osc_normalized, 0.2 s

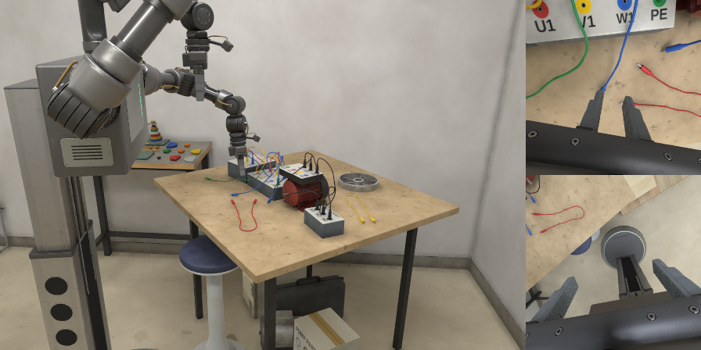R 312 55 524, 0 0 -100, 0 -100 0, 110. L 449 522 116, 9 -9 -99, 10 -99 10, 28. Base. Camera 366 -1183 709, 10 94 -34, 99 -10 0

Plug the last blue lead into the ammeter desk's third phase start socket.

[0.000, 0.000, 0.000, 0.000, 0.000, 0.000, -1.00, -0.102, 0.013, -0.074, 0.023, 0.203, 0.054, 0.48, 0.000, 0.000, 0.000]
